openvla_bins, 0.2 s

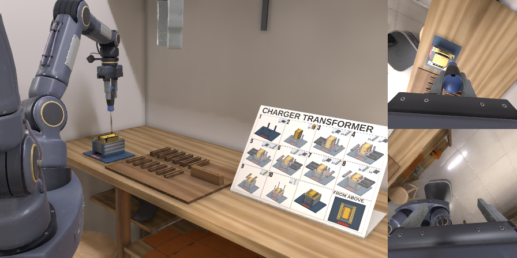R -40 -141 598, -3 97 25, 20 25 -95, 110. L -332 -134 1528, -1 97 24, 40 -22 89, 31. Base. Camera 493, 3 -97 -25

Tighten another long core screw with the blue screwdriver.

128 128 128 128 128 128 255 128 128 128 125 214 152 51 128 128 128
